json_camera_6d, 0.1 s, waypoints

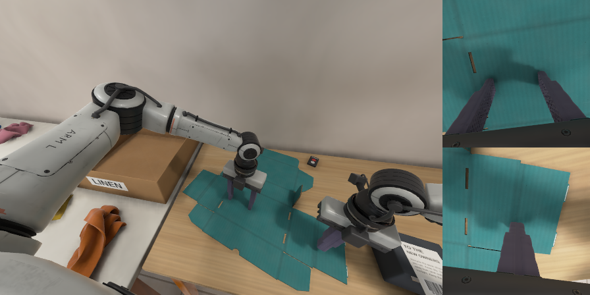R 288 275 418, -4 77 63, 86 35 -37, 0. L 72 200 554, 0 79 61, 86 31 -40, 69. Base. Camera 512, 0 -79 -61
{"right": {"position": [0.288, 0.275, 0.418], "rotation": [0.511, -0.528, 0.678, 0.858, 0.353, -0.372], "gripper": 0.000}, "left": {"position": [0.072, 0.200, 0.554], "rotation": [0.509, -0.528, 0.680, 0.861, 0.312, -0.403], "gripper": 0.069}, "base": [0.000, 0.000, 0.000]}

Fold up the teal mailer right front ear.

{"right": {"position": [0.246, 0.334, 0.368], "rotation": [0.512, -0.524, 0.681, 0.859, 0.315, -0.404], "gripper": 0.000}, "left": {"position": [0.071, 0.205, 0.558], "rotation": [0.511, -0.524, 0.681, 0.859, 0.315, -0.403], "gripper": 0.070}, "base": [-0.001, 0.000, 0.000]}
